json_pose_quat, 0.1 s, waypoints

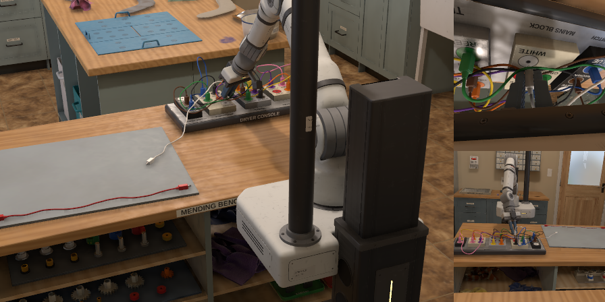R 795 -7 93, 53 21 -82, -36 93 1, 11. Base. Camera -1238 728 937, 85 -30 -44, -35 -94 -2
{"arm": {"position": [0.795, -0.007, 0.093], "rotation": [0.292, -0.171, 0.939, 0.058], "gripper": 0.011}, "base": [0.000, 0.000, 0.000]}

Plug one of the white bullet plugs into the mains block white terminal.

{"arm": {"position": [0.795, -0.007, 0.086], "gripper": 0.000}}
